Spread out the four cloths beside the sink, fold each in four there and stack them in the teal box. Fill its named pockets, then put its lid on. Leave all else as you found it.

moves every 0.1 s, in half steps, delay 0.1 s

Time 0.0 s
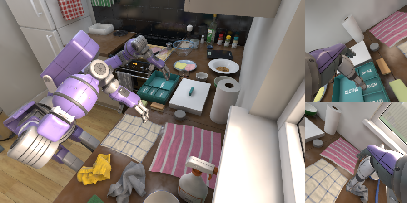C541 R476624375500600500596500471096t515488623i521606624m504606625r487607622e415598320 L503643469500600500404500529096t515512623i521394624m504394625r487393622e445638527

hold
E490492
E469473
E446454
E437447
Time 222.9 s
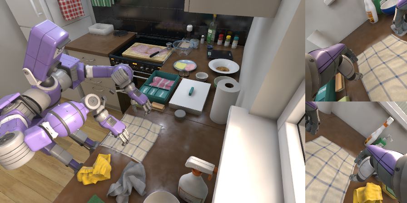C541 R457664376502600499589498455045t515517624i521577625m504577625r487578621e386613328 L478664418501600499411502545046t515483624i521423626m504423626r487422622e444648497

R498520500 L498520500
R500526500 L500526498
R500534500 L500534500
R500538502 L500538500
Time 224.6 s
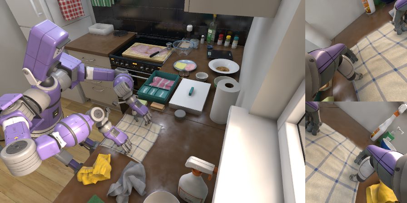C541 R456684376502600499589498455045t515517624i521577625m504577625r487578621e388623328 L478684418501600499411502545046t515483624i521423626m504423626r487422622e441658500

Rt500505500i500495500m500495500 Li500506500m500505500r500505500
Rt500506500i500495500m500495500r500495500 Lt500495500i500506500m500505500r500505500
Rt500506500i500495500m500495500r500495500 Lt500496500i500506500m500505500r500505500
Ri500495500m500495500r500495500 Lt500496500i500506500m500505500r500505500
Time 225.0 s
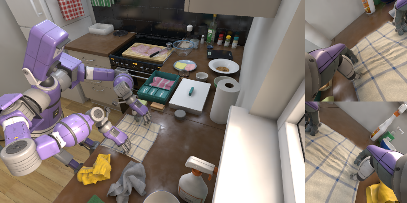C541 R456684377502600499589498455035t515521625i521571626m504571625r487572621e388623328 L478684418501600499411502545036t515480624i521430626m504429625r488428622e441658500

Rt500505500i500494500m500495500r500495500 Lt500495500i500506500m500505500r500505500
Rt500506500i500494500m500495500r500495500 Li500506500m500505500r500505500
Rt500506500i500494500m500495500r500495500 Lt500494500i500506500m500505500r500505500
Rt500507500i500494500m500494500r500495500 Lt500494500i500506500m500506500r500505500
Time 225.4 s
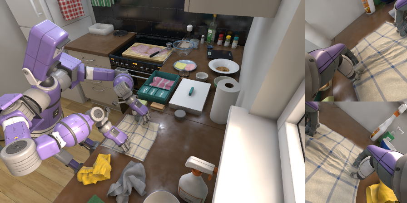C541 R456684377502600499589498455023t515526625i521563626m504565626r487566621e388623328 L478684418501600499411502545027t515478625i521437626m504435626r488435622e441658500

Rt500507500i500494500m500494500r500495500 Lt500493500i500507500m500506500r500505500
Rt500508499i500494500m500494500r500495500 Lt500492500i500507500m500506500r500505500
Rt500507500i500494500m500494500r500495500 L502506500t500491499i500507499m500506499r500505500
Rt500507500i500494500m500494500r500495500 Lt501492499i500507499m500506499r500505500
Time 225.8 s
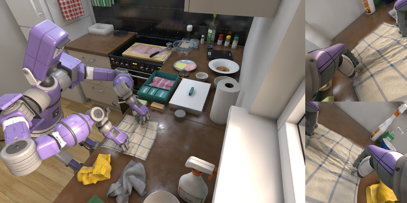C541 R456684377502600499589498455009t515533625i521556626m504558626r487559621e388623328 L478684418501600499411502545014t514473625i521445626m504442626r488441622e441658500

Rt500506500i500493500m500494500r500495500 Lt501492499i500506499m500505500r500506500
Rt500507499i500493498m500494499r500495500 Li500505499m500504500r500506500
Rt500509499m500494499r500495500 Lt500494500i500504499m500504500r500506500
Rt501508499i500497499m500499500r500494500 Lt500494500m500505500r500506500
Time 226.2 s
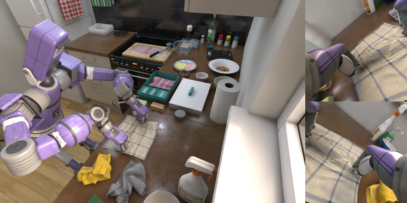C541 R456684377502600499589498455000t514536626i521549625m504550625r487553622e388623328 L478684418501600499411502545002t515467625i521451625m504448625r487448622e441658500

Rt503520493i499491496m500496498r500494500 Lt500493500m500505500
Rt505534484i498482491m501492495 Lt500496499i499502499m500501499
Rt507543476i497476487m501489494 Lt502480494i498511496m501505497
Lt504466485i497519491m501510494
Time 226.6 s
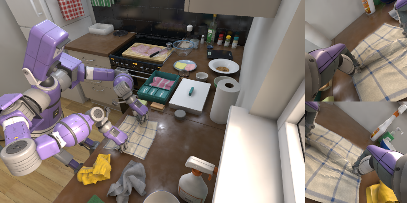C541 R456684377502600499589498455000t514540625i521549625m504548625r487547622e388623328 L478684418502600499411502545000t515466626i521451625m504451626r487453622e441658500

Rt506541477m500489494 Lt506457477i497524487m501513493
Rt506540477
hold
hold
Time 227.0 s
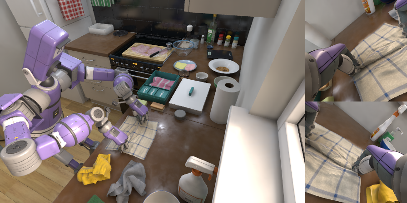C541 R456684377502600499589498455000t515542625i521547625m507549625r487547622e388623328 L478684417502600499411502545000t515463625i522451625m505452625r487453622e441658500

hold
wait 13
R500500498
R500496498
R500490500
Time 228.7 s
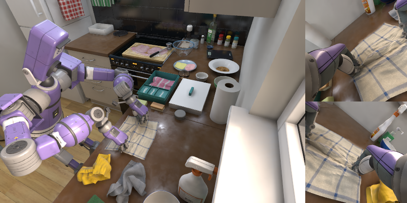C541 R456684376502600499589498455000t513544624i521546624m507549625r487546622e388623328 L478684417502600499411502545000t514463625i522450625m505452625r487453622e441659500

R500484500t507536479
R502482500
R502480500
R506482501500498500500
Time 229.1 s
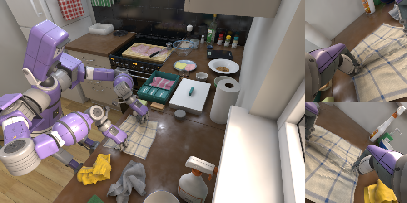C541 R456681376502600499589498455000t513544624i521546624m507550626r487546622e388622328 L478684418502600499411502545000t514463625i522450625m505452625r487453622e441658500

R508482501500496500500t503513495i499496498m497496497r500504500
R510486501500494500500
R510488501500494500500t504515494i499494497e496488499
R508492501t504518493i498490496m500494497
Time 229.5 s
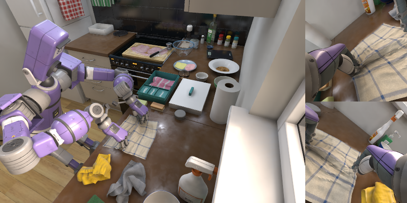C541 R458677377502600499591498458000t513544624i522549625m504551625r487549621e388620328 L478684418502600499411502545000t514463625i522450625m505452625r487453622e441658500

R506496499500498500500t504515494i499492497m501495498
R504498499t503508497i499496498m500497499
Rt502500500i501500500m500499500
Rt501499500i500501500m500500499
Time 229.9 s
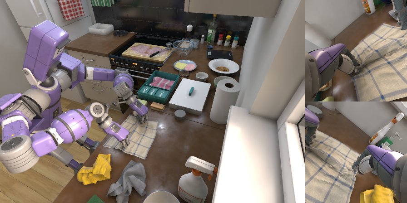C541 R459676376502600499591498459000t513545624i522549625m504551626r487550622e388619328 L478684418502600499411502545000t514463625i522450625m505452625r487453622e441659500

Rt501500499
hold
Rt501500499i500501500m500501500r500502500
Rt501490501i502511502m500510502r500509501
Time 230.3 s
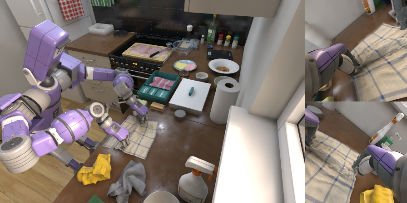C541 R459676376502600499591498459000t513543623i522551625m504551625r487550622e388619328 L478684418502600499411502545000t514463625i522450625m505452625r487453622e441659500

Rt501478501i501523502m499521501r500520501
Rt501475501i500522501m500523501r500523500
Ri499517499m500516499r501515499
Ri498508498r501509499
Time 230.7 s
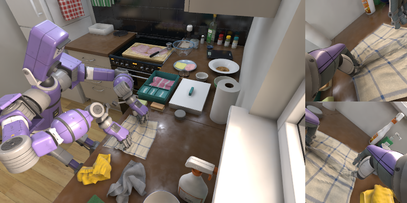C541 R459676377502600499591498459030t514524624i523570627m503570626r487568623e388619328 L478684418502600499411502545000t514463625i522450625m505452625r487453622e441659500

Ri499503499
Rt501500500i499500499
Rm501500500
hold
hold
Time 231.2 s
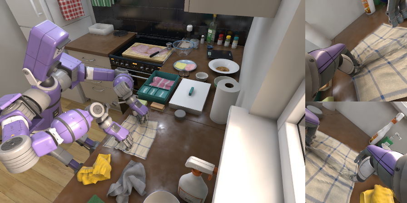C541 R459676377502600499591498459045t515517624i521576625m504577625r488577622e388619328 L478684418502600499411502545000t514463625i522450625m505452625r487453622e441659500

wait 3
R503504504
R503506506
R505510507500502502500
R507514509500504502500
